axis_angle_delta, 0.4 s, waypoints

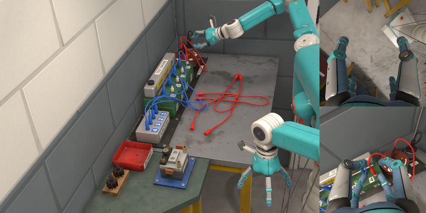R 495 -610 1025, 82 -41 -41, -52 -21 -83, 39, tips 0 -26 123, 26 0 123, 0 27 123, -27 0 123. L 328 346 984, 0 -1 -100, -1 -100 1, 126, tips 0 73 123, 73 0 123, 0 -73 123, -73 0 123. Base. Camera 528 1243 1881, 8 -83 -55, -100 -4 -9

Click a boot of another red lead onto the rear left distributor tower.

right position: 2.1 -2.9 1.0; rotation: 0.83 0.05 -0.56 38.3; thumb: 0.0 0.0 0.0; index: 0.0 0.0 0.0; middle: 0.0 0.0 0.0; ring: -0.1 0.0 0.0
left position: 0.0 0.0 0.0; rotation: 0.57 -0.37 0.73 0.5
base: 0.0 0.0 0.0
